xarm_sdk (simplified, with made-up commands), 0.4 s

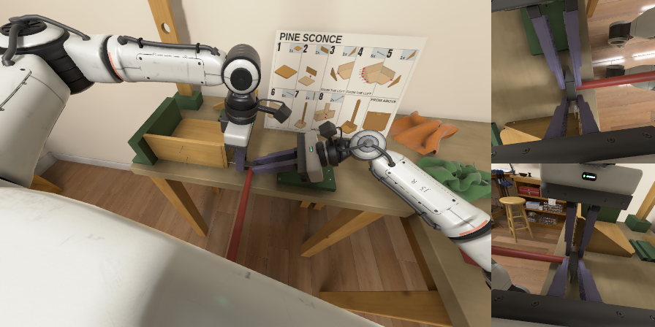R 426 89 32, -15 87 -47, 99 17 0, 21. L 418 138 32, 0 4 -100, -99 -15 -1, 20. Base. Head 20 52. Camera 141 22 413, 58 21 -79, 34 -94 0
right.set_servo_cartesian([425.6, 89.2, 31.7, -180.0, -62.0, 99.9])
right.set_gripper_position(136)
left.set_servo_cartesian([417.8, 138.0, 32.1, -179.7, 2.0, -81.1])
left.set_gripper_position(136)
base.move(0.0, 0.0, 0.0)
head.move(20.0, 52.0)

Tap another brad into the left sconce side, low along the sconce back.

right.set_servo_cartesian([415.9, 114.4, 35.0, -179.0, -64.5, 99.6])
right.set_gripper_position(3)
left.set_servo_cartesian([416.8, 142.0, 32.0, -179.7, 1.7, -81.0])
left.set_gripper_position(0)
base.move(0.0, -0.1, 0.0)
head.move(19.9, 52.0)
